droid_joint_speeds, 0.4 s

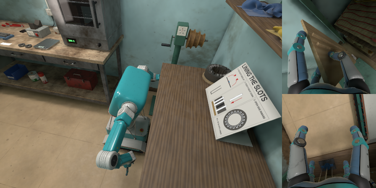R joints -26 91 -26 127 52 -46 18, 103 -470 358, -25 1 -97, 86 45 -22, 126, tips 0 -73 123, 72 0 123, 0 72 123, -72 0 123. L joints 31 42 6 106 43 -64 93, 628 385 558, 77 -19 -61, -23 -97 1, 3, tips 0 5 122, 75 0 122, 0 -12 122, -87 0 116. Torso joints 93. Base. Camera 271 -837 1605, -11 70 -71, 98 19 3

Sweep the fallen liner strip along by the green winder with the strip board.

[0.00, 0.00, 0.00, 0.00, 0.00, 0.00, 0.00, 0.00, 0.000, 0.000, 0.000, 0.000, 0.000, 0.000, 0.000, 0.000, 0.000, 0.000, 0.000, 0.000, -0.02, 0.02, 0.03, 0.03, 0.02, -0.03, 0.01, 1.00, 0.000, 0.000, 0.000, 0.000, 0.000, 0.000, 0.000, 0.000, 0.000, 0.000, 0.000, 0.000, 0.000, 0.000, 0.000, 0.000]
